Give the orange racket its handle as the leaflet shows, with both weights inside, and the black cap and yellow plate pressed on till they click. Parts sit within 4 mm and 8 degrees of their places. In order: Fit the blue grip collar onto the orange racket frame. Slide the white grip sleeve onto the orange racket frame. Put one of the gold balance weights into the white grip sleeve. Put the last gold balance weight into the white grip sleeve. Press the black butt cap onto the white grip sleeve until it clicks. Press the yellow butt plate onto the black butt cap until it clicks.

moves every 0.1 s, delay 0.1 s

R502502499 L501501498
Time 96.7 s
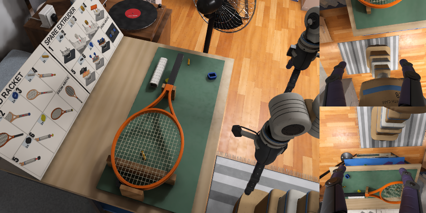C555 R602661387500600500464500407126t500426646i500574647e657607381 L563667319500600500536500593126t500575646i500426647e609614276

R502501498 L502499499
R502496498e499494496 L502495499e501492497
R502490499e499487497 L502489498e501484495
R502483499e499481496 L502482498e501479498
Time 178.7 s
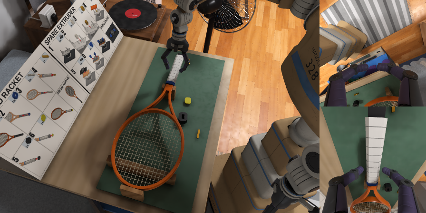C555 R518718456493597477596501472045t500469645i500530646e569634494 L582699302501600500433500425018t500518630i500483630e611609263

R502493502
R501497500
Rt500500501
hold
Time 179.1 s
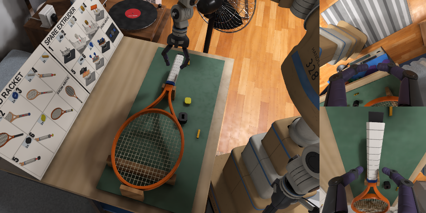C555 R518715456493597477596500473045t500469645i500530646e570632495 L582699302501600500433500425018t500518630i500483630e611609263

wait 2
Rt500494502i500506502
Rt500480504i500520504
Rt500467502i500534502
Rt500465498i500536498
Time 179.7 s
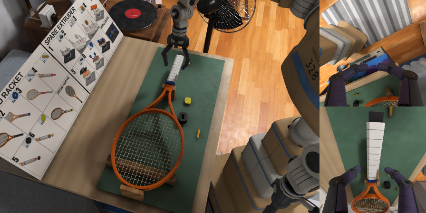C555 R518715456493597477596500473070t500456650i500542650e570632495 L582699302501600500433500425018t500518630i500483630e611609263

Rt500478496i500526496
Rt500487497
Rt500494498
Rt500497499
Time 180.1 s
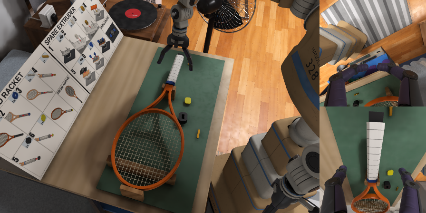C555 R518715456493597477596500473126t500426647i500573647e569632495 L582699302501600500433500425018t500518630i500483630e611609263

R502500498t500506500i500494500
R505500489501500500500t500513500i500488500
R508501478502499500500t500512500i500489500
R512501467503499499500t500510499i500490499
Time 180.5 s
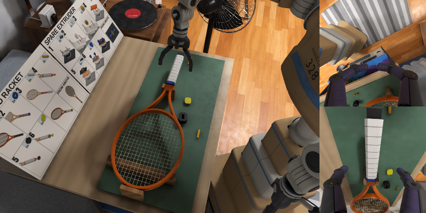C555 R519715452493597478596501473111t500436646i500563647e569632494 L582699303501600500433500425018t500518630i500483630e611609263

R514501460504499499500t500507500i500489500
R515501457504499499500t500506500i500489500
R515502457504499499500t500505500i500488500
R515503458504499499500t500506500i500489498
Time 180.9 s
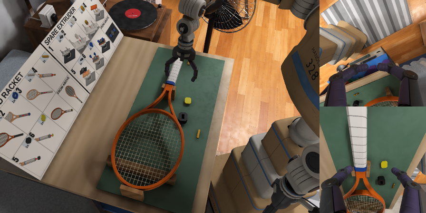C555 R524715437495598483597501474092t500443646i500552647e564632488 L582699302501600500433500425018t500518630i500483630e610609263

R514505459504498499500t500507500i500489494e482498466
R514508458504498499500t500508500i500488488e482498461
R514510459503499499500t500508499i500488486
R514513459503499499500t500508495i500489489
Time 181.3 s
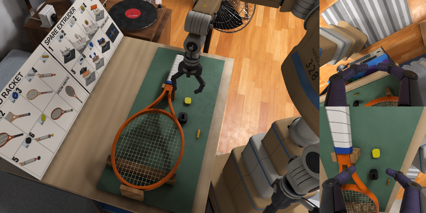C555 R530718420496599489597501476068t500452646i500536638e558632474 L582699302501600500433500425018t500518630i500483630e610609263

R514516460504499499500t500508492i500490495
R514517461504499499500t500509489i500490498
R514519462503499499500t500512489i500488500
R513520462503498500500t500510492i500495500
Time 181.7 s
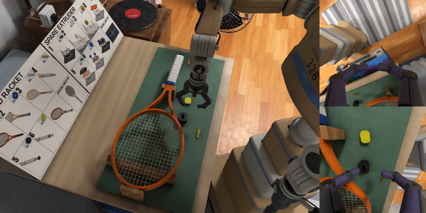C555 R535724404498600494597500477044t500464636i500524631e553636457 L582699302501600500433500425018t500518630i500483630e610609263

R513519463503498500500t500507496i500495500
R511516468503499500500t500505498
R509514474502500500500t500505499
R506510483502500500500t500507500
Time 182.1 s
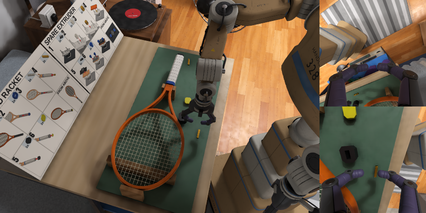C555 R540732389499600499598500479028t500474630i500518631e554641438 L582699302501600500433500425018t500518630i500483630e610609263

R505506491t500506500
R503502497t500505500
Rt500504500
Rt500501499i500495498
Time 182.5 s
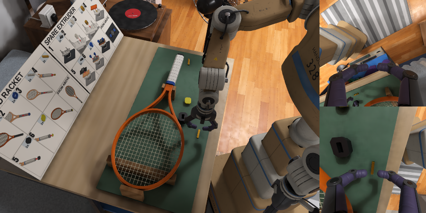C555 R542734385500600501598501479020t500481630i500517630e556643431 L582699302501600500433500425018t500518630i500483630e610609263

Rt500501500i500499500
Rt500502499i500495498
Rt500501501i500502501
hold
hold
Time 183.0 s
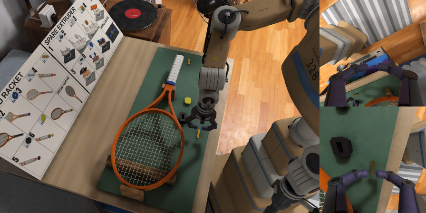C555 R542734385499600500598501479015t500483630i500515630e556643432 L582699302501600500433500425018t500518630i500483630e610609263

R501501502
R501501503
hold
hold
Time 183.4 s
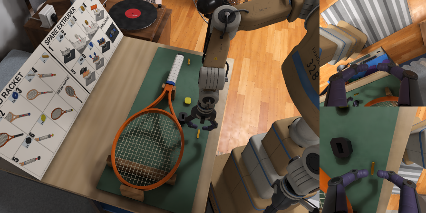C555 R542734386499600500598501479017t500483630i500517630e556643432 L582699302501600500433500425018t500518630i500483630e610609263

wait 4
R500508501500502500500
R500515500500505500500
R501517500499505500500
R501515501
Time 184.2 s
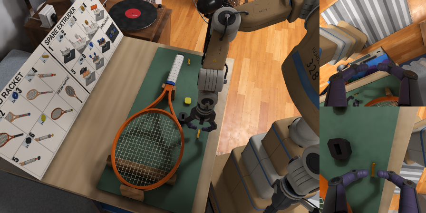C555 R541737386500600501597500476017t500483630i500517630e556645431 L582699302500600500433500425018t500518630i500483630e610609263

R501514502
R501514501500500500500
hold
R501504501
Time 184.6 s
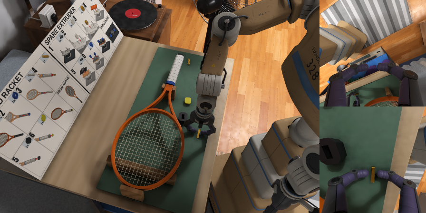C555 R541742386500600500597500474017t500483630i500517630e557649430 L582699302501600500433500425018t500518630i500483630e610609263

hold
hold
Rt500505500i500496500
hold
Ri500495500
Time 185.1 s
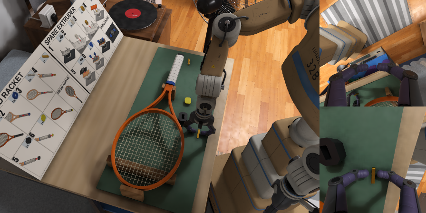C555 R541743386500600500597500474014t500485630i500516630e557649430 L582699302501600500433500425018t500518630i500483630e610609263

Rt500503501i500496501
Ri500496501
Rt500503501i500496501
Rt500503500i500495500
Rt500504500i500499500
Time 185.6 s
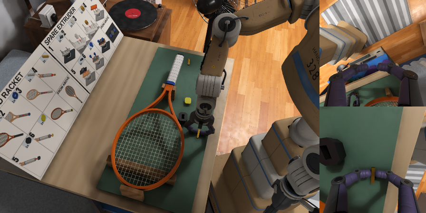C555 R541743386500600500597500474006t500489630i500512631e557649430 L582699302500600500433500425018t500518630i500483630e610609263

Rt500500499i500497499
Rt500502498i500495497
R502501501t500501498
R501496501t500502499i500495498
R501489501
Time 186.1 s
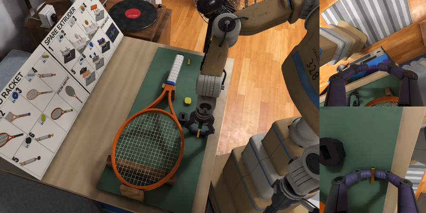C555 R541742386500600500597500474004t500489629i500510630e557649430 L582699302501600500433500425018t500518630i500483630e610609263

R501481501
R501477507
R502478518e493479521
R503482533e492474533
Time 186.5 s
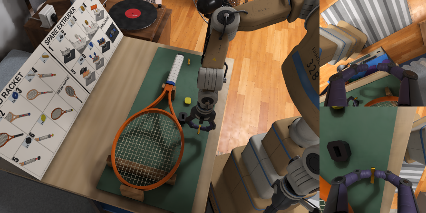C555 R541734387500600500597500474004t500489630i500510630e556645433 L582699302500600500433500425018t500518630i500483630e610609263

R504488551e494479550
R506493561499500499500e498486560
R506495567
R506495567499500500500
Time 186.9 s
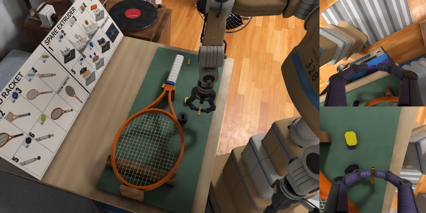C555 R543729408499600499597500474004t500489630i500510630e553637452 L582699302501600500433500425018t500518630i500483630e611609263

R506496565
R506498565
R506499566500501499500
R505499564
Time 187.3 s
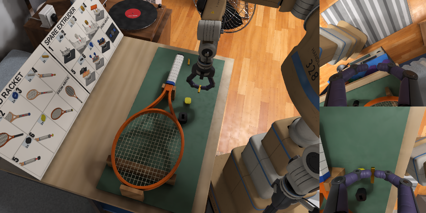C555 R545728436499600498597500474004t500489630i500510630e560635479 L582699302501600500433500425018t500518630i500483630e611609263

R506500564500500500500
R506501565500500500500
R506502565499500500500
R506502566
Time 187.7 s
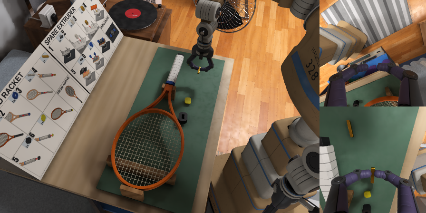C555 R546727463499600497596500473004t500489630i500510630e574635500 L582699302501600500433500425018t500518630i500483630e611609263

R506502565500500501500
R499503556
R488504546500501501500
R474504528
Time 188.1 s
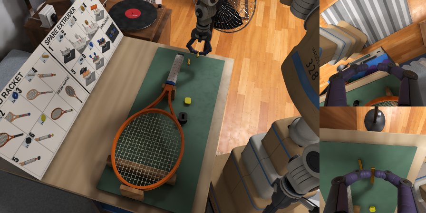C555 R546728489499600495596500473004t500489630i500510630e590635512 L582699303500600500434500425018t500518630i500483630e611609263

R462505510500500500500
R462504500e467497476
R472502499
R484500501
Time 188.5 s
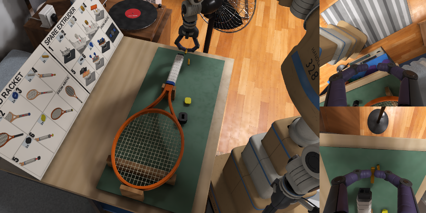C555 R532730494499600494596499473004t500489630i500510630e581636506 L582699302501600500433500425018t500518630i500483630e611609263

R490501503
R492500502
hold
R500500499501500501500
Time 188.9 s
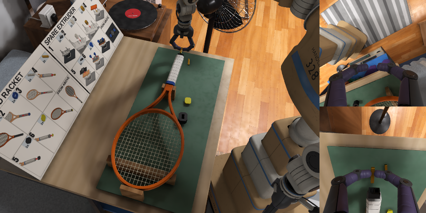C555 R528730495499600494596499473004t500489630i500510630e577636502 L582699303500600500433500425018t500518630i500483630e611609263

hold
hold
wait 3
R501501498
R501501497
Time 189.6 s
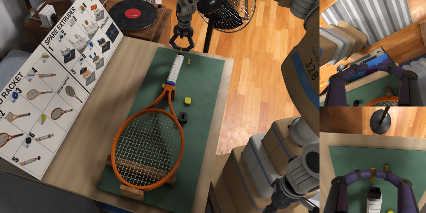C555 R527730495498600495596500473004t500489630i500510630e577636503 L582699302501600500433500425018t500518630i500483630e611609263

hold
hold
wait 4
R502498498
R501496497499501500500
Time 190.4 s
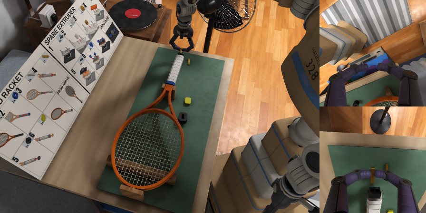C555 R527730494498600495596500473004t500489630i500510630e576636502 L582699302501600500433500425018t500518630i500483630e611609263

R501494497
R501495497500501500500
R500497494
R499499492
